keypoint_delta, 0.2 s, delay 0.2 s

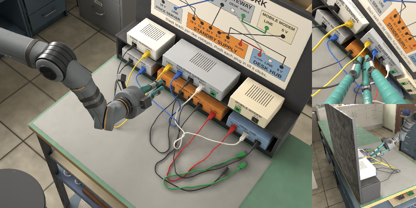R 49 1117 931, 58 34 74, 22 -94 27, 14. Base. Camera 1257, 3 80 60, 100 -4 0

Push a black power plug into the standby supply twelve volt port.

R514575520506488500500514493 B500500500
